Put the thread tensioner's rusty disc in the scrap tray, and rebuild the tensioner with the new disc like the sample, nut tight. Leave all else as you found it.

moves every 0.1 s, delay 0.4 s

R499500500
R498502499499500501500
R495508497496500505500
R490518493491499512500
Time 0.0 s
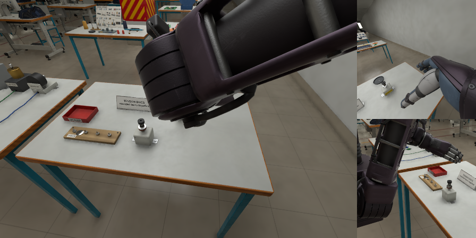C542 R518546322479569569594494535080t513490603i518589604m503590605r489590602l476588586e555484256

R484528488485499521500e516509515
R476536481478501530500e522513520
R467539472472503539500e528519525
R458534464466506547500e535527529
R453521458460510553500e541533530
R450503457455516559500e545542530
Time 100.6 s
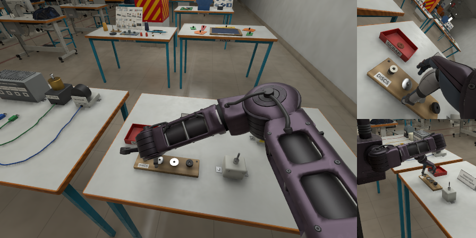C542 R488621334500600500509500600080t514492604i518587605m505583606r492533555l482533550e548549306

hold
Rt500507502i500496501m500495500
R499504499t500518502i500488501m500488500
R499509498i500488500m500488500e495499500
R499512497i500492499m500488500e493498500
R500512498t500509499i500492499m500488500e493498500
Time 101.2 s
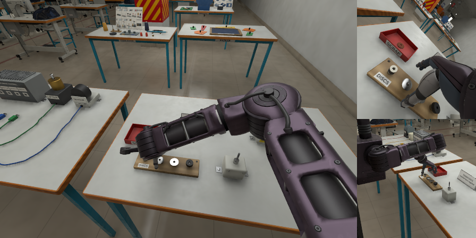C542 R488621334500600500509500600080t513490603i520589605m505589605r492533555l482533550e548549306

R500512498t500505500i500489500m500488500
R500511498t500505500i500495500m500495500
R500507498t500504500i500495500m500495500
Rt500502500i500499500m500499500
Rt500505499i500497500m500497499r500501498l501500498
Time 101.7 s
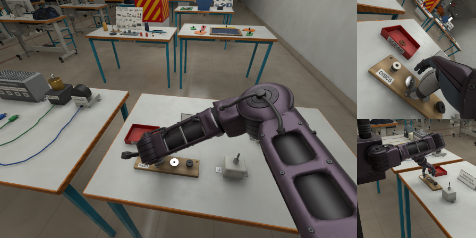C542 R488627333500600500509500600046t513510605i520570605m505569605r492533555l482533550e546550306

R499499499t500501500i500499500m500499500r500501500l501500500
Rt500505499i500497499m500496499r500501499l500500499
Rt500504500i500495500m500496500r500500502l500500501
Rm500495500
Rt500503501i500496501m500496501
Rt500498500i500495500m500496500
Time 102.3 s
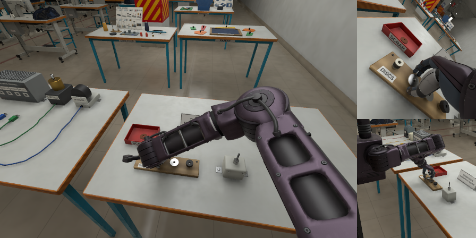C542 R488628333500600500509500600036t513516604i520565605m505564605r492534554l482533550e546551306

Ri500495500m500501500
Rt500501500i500498500m500499500
Rt500507499i500498499m500497499r500500499l500500499
Rm500497499r500500497l500500498
Ri500497499
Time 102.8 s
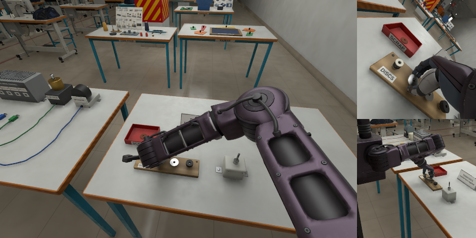C542 R488628333500600500509500600029t513517604i520558606m505559605r492534556l482533550e546551306

Rl500500498
Rr500500498l500500498
hold
hold
R500487499
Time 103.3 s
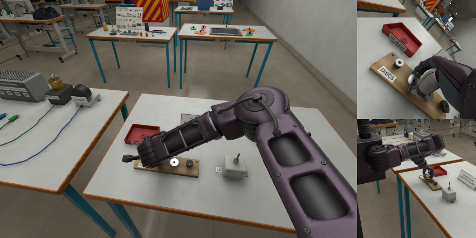C542 R488628333500600500509500600027t513518604i520558605m505558605r492534553l482533548e546551306

R500475500
R501468500
R503469499e507475496
R512471497e515475495
R524473496r500501499l501501499
R538477494m500497499
